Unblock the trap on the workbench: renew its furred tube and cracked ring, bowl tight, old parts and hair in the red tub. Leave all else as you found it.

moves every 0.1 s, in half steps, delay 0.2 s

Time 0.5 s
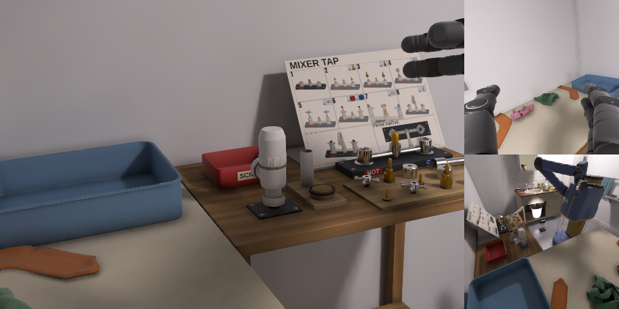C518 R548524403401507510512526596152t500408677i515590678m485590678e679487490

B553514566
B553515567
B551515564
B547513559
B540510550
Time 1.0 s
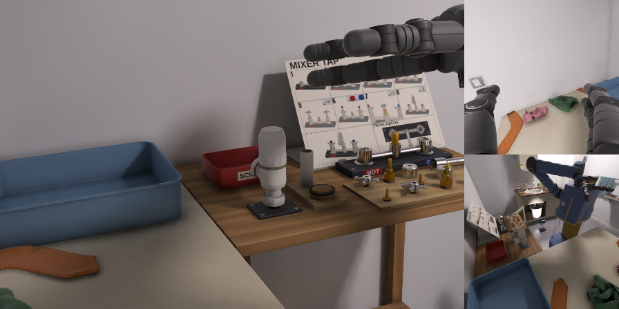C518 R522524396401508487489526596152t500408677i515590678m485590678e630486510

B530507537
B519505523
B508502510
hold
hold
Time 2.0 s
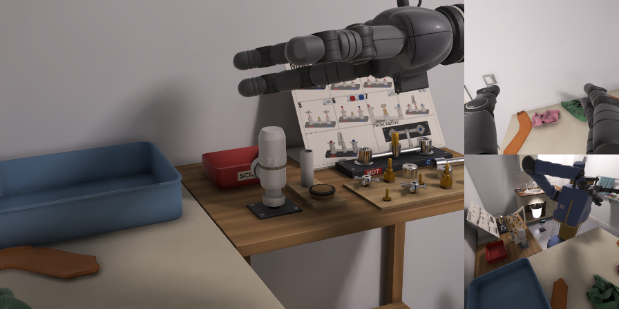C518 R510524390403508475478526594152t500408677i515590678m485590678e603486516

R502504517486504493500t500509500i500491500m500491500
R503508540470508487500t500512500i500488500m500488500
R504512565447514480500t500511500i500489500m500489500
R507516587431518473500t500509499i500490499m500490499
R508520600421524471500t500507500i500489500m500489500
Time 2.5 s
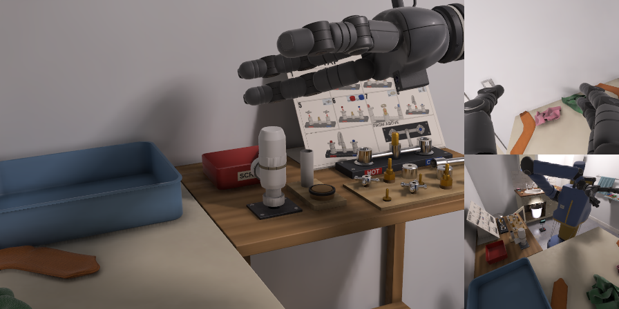C518 R511526398403511479486548587137t500419677i515579679m485579679e607489522

R509522607415530470500t500506500i500489500m500489500e565528565
R510522608414532472500t500506500i500489500m500489500e570528561
R508522610414536474500t500507500i500489500m500489500
R508524610414538477500t500507500i500489500m500489500
R508524610415540479500t500508500i500489500m500489500
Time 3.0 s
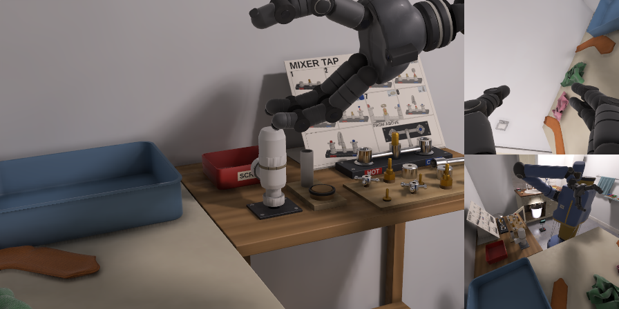C518 R513532428403524491521594526110t500430677i515563678m485563678e624498539

R508522610416544483500t500508500i500496500m500496500
R508524610417548485500t500509500i500495500m500495500e577508533
R507524605420548488500t500509500i500496500m500496500e586492523
R509522604421550492500t500504500i500500499m500500499e578504525
R509524607421552495500t500502500i500495500m500495500e558526529
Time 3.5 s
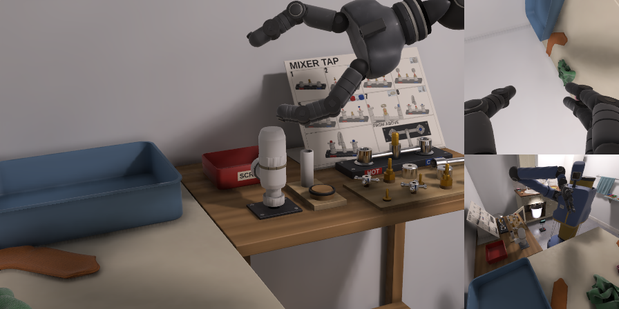C518 R516539458407537505528578444088t500442677i515552678m485552678e642503550

R507526608421554495500i500499500m500499500e548536530
R507528608424556498500t500504499e542534527
R507528605426558501500t500504500e547518517
R506526601428560502500t500507500i500495500m500495500e553496506
R508528600430560503500t500502500i500501500m500501500e545500506
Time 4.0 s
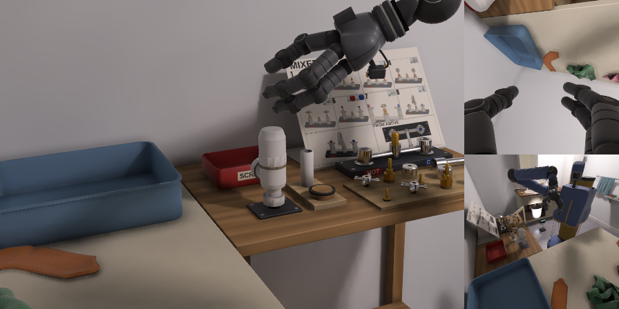C518 R518547488415548519488518402082t500446676i515550678m485550678e656510557

R508528600433562506500i500501500m500501500e532516512
R507534603433566506500e526512509
R506536607435568504500e526492499
R506536604436572503500e525470489
R505540600436574500500e519446473
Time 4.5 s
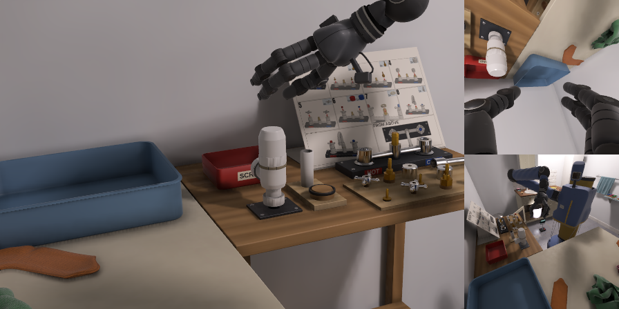C518 R520557517427562531438460433080t500448677i515550678m485550678e665510558

R505546594441572493500e505436463
R504546584447566485500e481444466
R502546562456552477500e461450465
R497540540468534475500e457452463
R499526517479516479500e460462469
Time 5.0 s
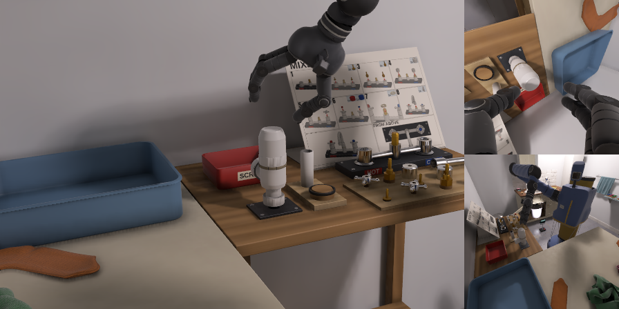C518 R522570541454584530413451506080t500448677i515550678m485550678e663495549

R500512503488506484500e470482484
R500504497
hold
R500498497500500500500
hold
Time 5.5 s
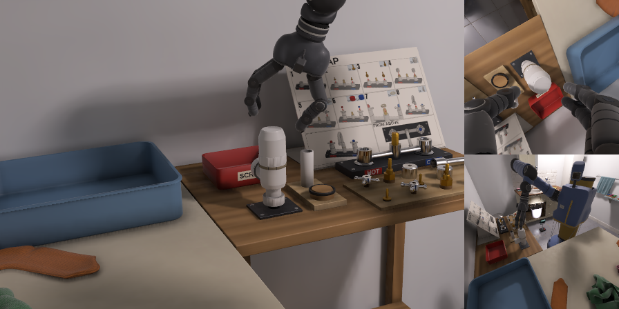C518 R522575544467591524409462518080t500448677i515550678m485550678e657490545

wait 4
R499496496
hold
hold
hold
R492508499495500491500t500505500i500495500m500495500e478488487
R484520500487500482500e452478473
R479532500483500475500t500505500i500495500m500495500e429488474
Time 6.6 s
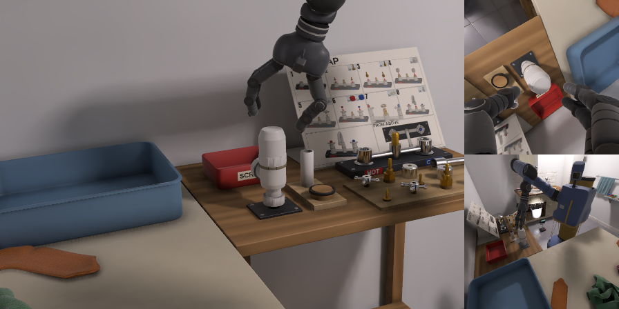C518 R522575544469592522408465519079t500449677i515550678m485550678e655489544

R482542500479500470500t500501500i500499500m500499500e414494472
R489548502478500469500t500505500i500496500m500496500e412494466
R496546501481500472500t500502500i500497500m500497500e415504470
R499538498484500479500t500505500i500496500m500496500e435514483
R500530497491500487500i500497500m500497500e456508486
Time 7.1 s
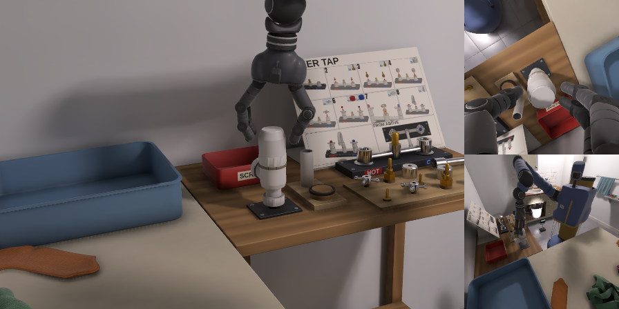C518 R519587544494600505403493523066t500455677i515544678m485544678e634486535

R502518496t500511500i500489500m500489500e475502490
R500506494500500497500t500512500i500488500m500488500
Rt500503499i500498499m500498499
Rt500507498i500495498m500493498
Rt500515495i500489497m500487497
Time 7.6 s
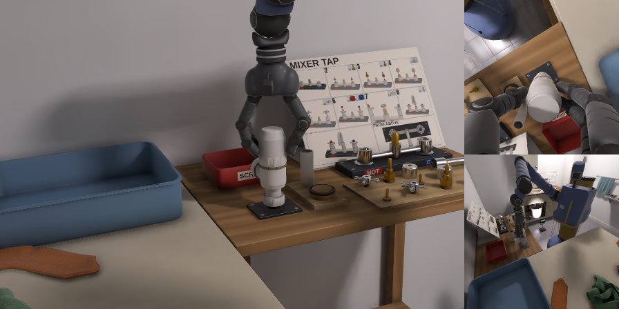C518 R519592544500600500403500523050t500464677i515536679m485538679e628486532

R500498497t500520494i500484496m500483496
hold
Rt500521494i500483496m500481496
hold
R500496500500492500500
R498496501500482500500
R498496501500472500500
R500496500500462500500
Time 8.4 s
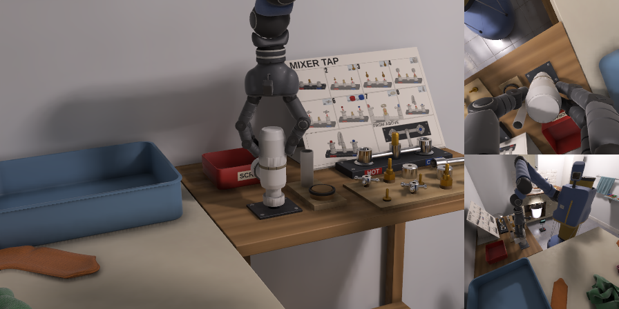C518 R519592544500600500402500519047t500466676i515534677m485536678e628486532

R498496501500448500500e495488488
R498496501501434502500
R498496501501416502500e495476476
R497496503500402500500
R496496501502396499500
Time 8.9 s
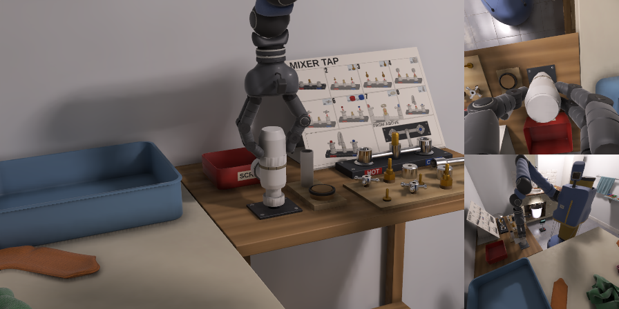C518 R519592544500600500404500473047t500465676i515534677m485536678e628481528

R496496501501392502500e488470465
R494496500501392502500
R494496500501390502500
R493496498500388500500e484472458
R492496497500386500500
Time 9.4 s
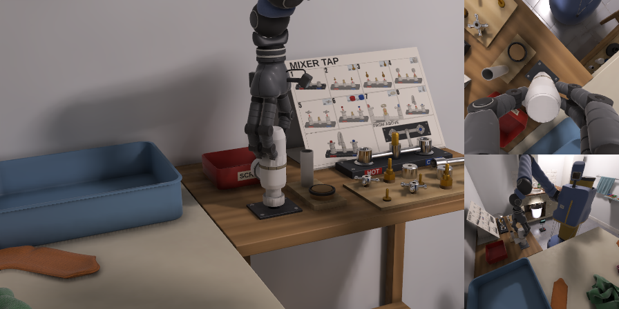C518 R519592545501600500467500406047t500465676i515534677m485535678e626473519

R492496494501386502500
R492498494501386502500e483474454
R493498492501388502500
R493496492500394500500e485488471
R495498491500396500500e489498491
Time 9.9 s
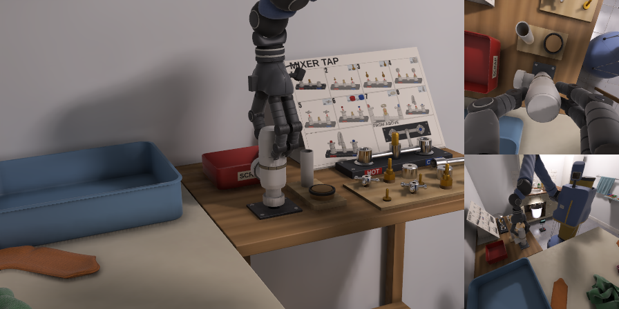C518 R519592546500600500563500423047t500465676i515534677m485535678e622465506

R495498491500398500500e496502501
R496498490500400500500e495504504
R496498490500400500500e497504503
R498498489500400500500e497504503
R498498489500400500500e498504504
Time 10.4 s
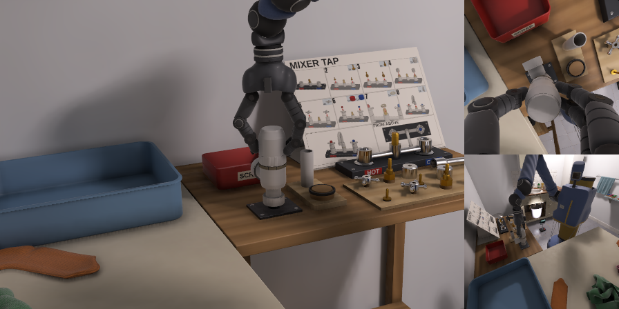C518 R518592545501600500600499505047t500466676i515534677m485536678e621464504

R499498490500400500500e497504505
R501498489500400500500e498504504
R502498490500398500500e498506504
R503498492500400500500e497506505
R502498493500400500500e498506507
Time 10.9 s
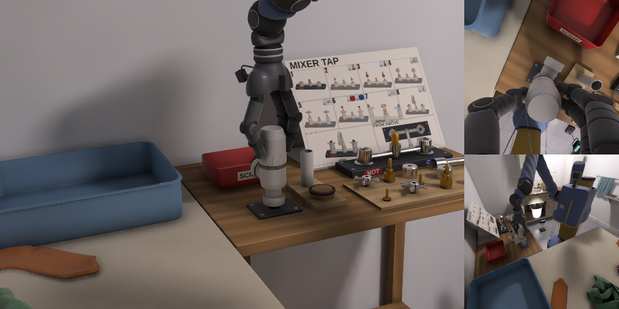C518 R518591545500600500557500582047t500466676i515534678m485536678e622464504

R503498495500402500500e497506505
R503498495500432500500e497506505
R502498496500472500500
hold
hold
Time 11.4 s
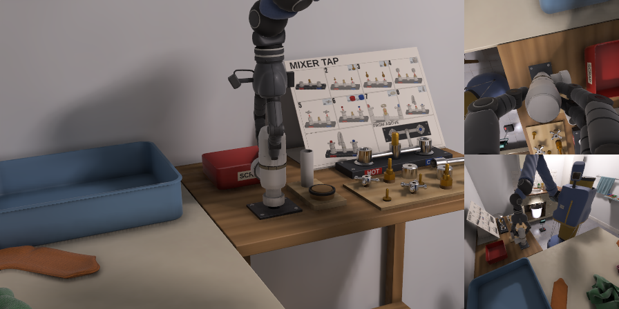C518 R518591544500600500486500599047t500466676i515534678m485536678e622464504

R502498496502498499500t500513497i500490498m500489498
R502498496502496499500t500502500i500498500m500498500
R502498496500496500500t500499500i500501500m500501500
R502498496500506500500t500497500i500502500m500502500
R500498497500546500500t500496500i500503500m500503500
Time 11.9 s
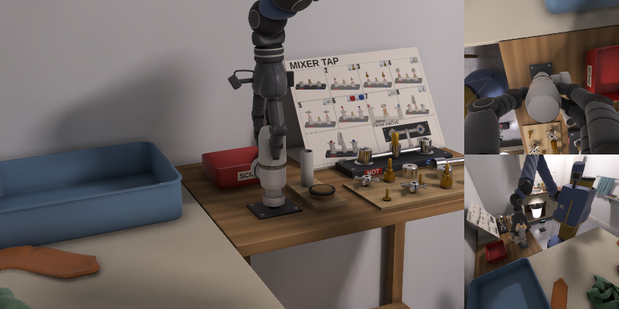C518 R518591544500600500484500599049t500465676i515535678m485537678e622463503

R497498497500588500500t500493500i500506500m500505500
R499498498500608500500i500506500m500506500
R499498498500612500500t500495500i500505500m500503500e510544566
R497498497500612500500i500502500
R499500498500612500500m500499500
